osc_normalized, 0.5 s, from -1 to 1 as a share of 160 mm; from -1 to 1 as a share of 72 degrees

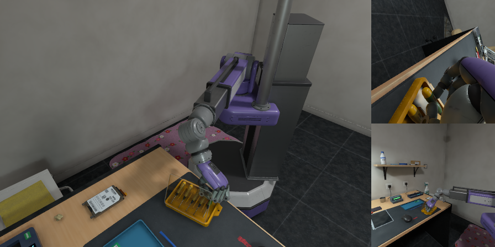R 216 679 17, 20 37 -91, -88 47 0, 0, tips 18 36 104, 19 59 104, 7 33 78, -8 30 70, -17 31 62. Camera 283 1109 625, 3 -81 -58, -100 -4 1

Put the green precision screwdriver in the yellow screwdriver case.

[0.004, 0.009, -0.040, 0.000, 0.000, 0.000, 0.99, 0.000, 0.000, 0.000, 0.000, 0.000, 0.000, 0.000, 0.000, 0.000, 0.000, 0.000, 0.000, 0.000, 0.000, 0.000]
